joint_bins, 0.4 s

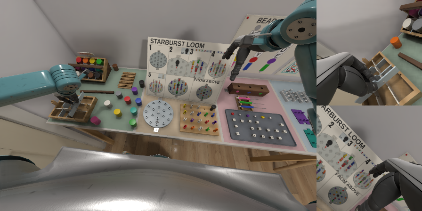R joints 65 42 -35 123 49 -108 50, 495 -222 261, 0 0 -100, 100 0 0, 96, tips 15 -12 123, 21 106 124, 4 106 125. L joints 62 75 -75 123 44 -108 136, 372 456 84, 0 6 -100, -1 -100 -6, 0, tips 16 -40 124, 21 -54 125, 4 -55 125. Torso joints 295. Base. Camera 139 8 533, 49 6 -87, 11 -99 0

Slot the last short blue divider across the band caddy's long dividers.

128 128 128 128 128 128 128 255 128 128 128 128 128 128 128 128 128 127 129 128 128 127 129 128 1 128 128 128 128 128 128 128 128 128 128 128 128 128
